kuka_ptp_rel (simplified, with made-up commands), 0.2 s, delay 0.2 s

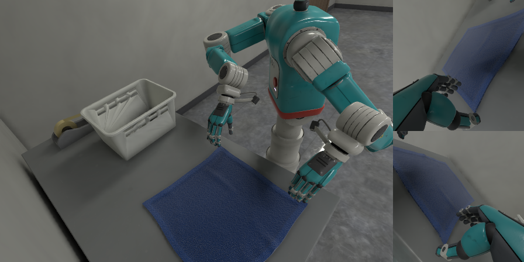R joints 83 -9 -90 94 -133 62 -116, 261 202 49, -5 17 -98, 65 75 10, 52, tips 10 0 82, 14 62 82, 3 62 83, -8 62 80, -19 62 71. L joints -38 20 85 137 68 -91 1, 119 377 53, 8 -3 -100, -88 -48 -5, 49, tips 10 -1 82, 14 -60 83, 2 -60 82, -8 -61 80, -18 -59 72. Torso joints 412. Camera 301 655 476, 5 -75 -65, -99 3 -11

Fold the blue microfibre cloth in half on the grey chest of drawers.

R: PTP_REL {A1 0.01, A2 0.02, A3 0.00, A4 0.07, A5 -0.02, A6 0.03, A7 0.05}
L: GRIP(48.8)
